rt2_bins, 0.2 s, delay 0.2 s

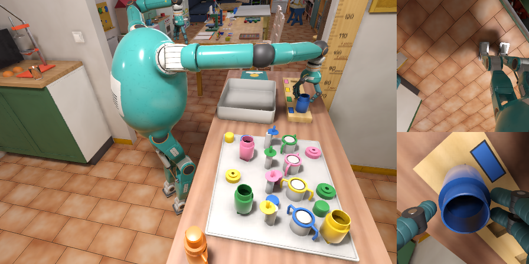R 578 -481 933, 4 3 -100, -17 99 3, 54, tips 0 -36 145, 12 35 146, -12 36 147. L 329 330 1098, 0 -1 -100, 0 -100 1, 126, tips 0 75 145, 12 -74 147, -12 -74 147. Base. Camera -332 -1036 1475, 38 70 -61, 85 -51 -6

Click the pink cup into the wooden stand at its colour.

0 128 128 141 128 128 128 130 128 127 128 128 128 128 128 128 128 128 128 128 128 128 128 0 128 128 128 128 128 128 128 128 128 128 128 128
